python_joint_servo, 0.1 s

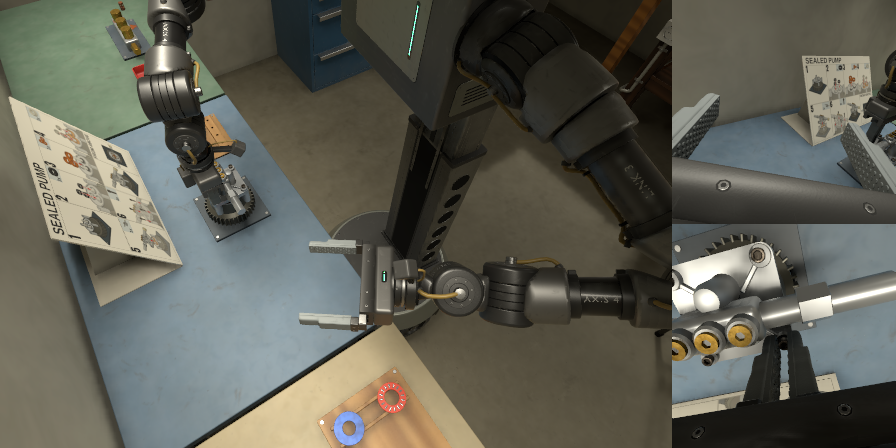R joints 85 3 -104 78 -75 -1 162, 530 -40 118, -1 0 -100, -5 100 0, 9. L joints -29 77 -9 133 19 -3 -127, 457 332 304, 84 -54 -7, -55 -84 -5, 110. Torso joints 871. Base. Camera 553 571 868, -26 -47 -84, -88 48 1
right.servo_j([1.483, 0.052, -1.820, 1.354, -1.305, -0.024, 2.827])
right.gripper.move(0.009)
left.servo_j([-0.505, 1.341, -0.153, 2.319, 0.332, -0.049, -2.217])
left.gripper.move(0.110)
torso.move(0.871)
base.move(0.000, 0.000, 0.000)

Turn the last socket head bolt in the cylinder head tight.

right.servo_j([1.484, 0.051, -1.822, 1.353, -1.304, -0.023, 2.821])
right.gripper.move(0.024)
left.servo_j([-0.504, 1.340, -0.153, 2.319, 0.331, -0.050, -2.217])
